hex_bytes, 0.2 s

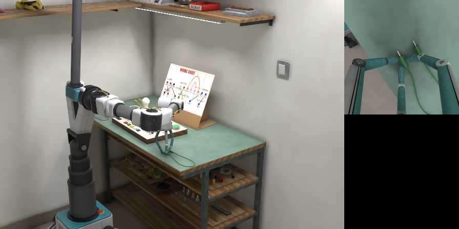R -42 1103 2415, 0 100 0, 94 0 -34, 17, tips 0 -15 200, 14 8 200, -12 7 200. Base. Camera 1935, 0 34 94, 100 0 0

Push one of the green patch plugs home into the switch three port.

800800800800800800EBB80080080080080080080C7F8801800800800
